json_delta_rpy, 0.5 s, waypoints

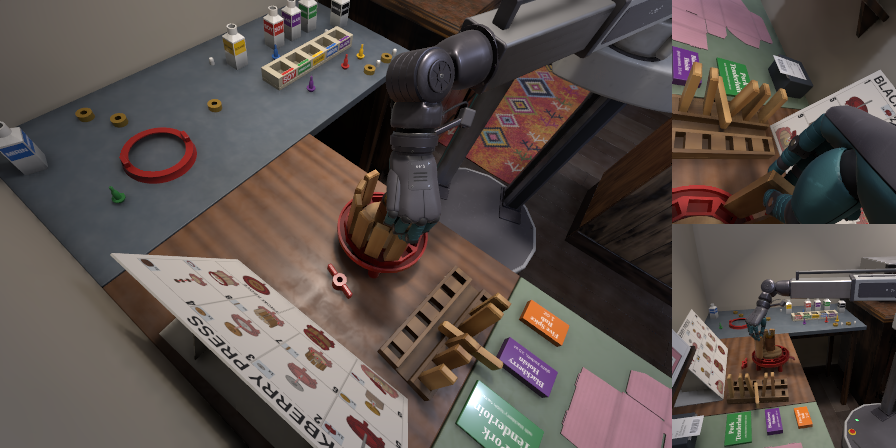R 705 -377 191, 1 2 -100, 90 44 2, 8, tips 15 34 122, 23 57 122, 5 56 123, -8 29 72, -16 30 63. Base. Camera 1023 -443 641, -53 -9 -85, -33 94 10

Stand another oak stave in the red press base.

{"arm": {"position": {"x": -4.4, "y": 0.1, "z": -2.9}, "rotation": {"roll": -0.3, "pitch": 1.6, "yaw": 1.3}, "grip": 0.00, "thumb": {"thumb_x": 2.8, "thumb_y": 22.6, "thumb_z": -9.8}, "index": {"index_x": -2.0, "index_y": -11.1, "index_z": -3.9}, "middle": {"middle_x": 0.5, "middle_y": -11.3, "middle_z": -5.7}, "ring": {"ring_x": -0.3, "ring_y": -0.1, "ring_z": -1.5}, "little": {"little_x": 1.0, "little_y": 0.1, "little_z": 0.8}}, "base": {"forward": -0.4, "left": 0.5, "turn_left": 0.0}}
